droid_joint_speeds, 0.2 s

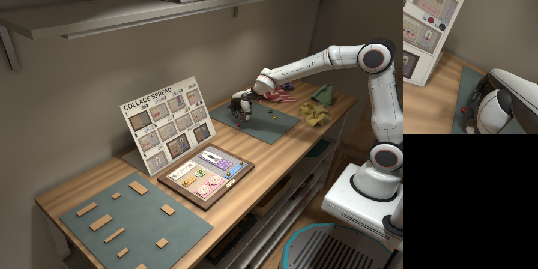R joints -4 18 105 -37 29 37, 706 20 45, 0 0 -100, 96 -29 0, 5, tips 24 47 154, 25 87 157, 9 61 105, -14 57 93, -30 55 84. Torso joints 379. Base. Camera 9 1129 790, 54 -64 -54, -75 -66 3

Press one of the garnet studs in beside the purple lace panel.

[0.00, 0.08, 0.06, -0.11, -0.14, 0.20, 0.96, 0.000, 0.000, 0.000, 0.000, 0.000, 0.000, 0.000, 0.000, 0.000, 0.000, 0.000, 0.000, 0.000, 0.000, 0.000, 0.000, 0.000, 0.000, 0.00]
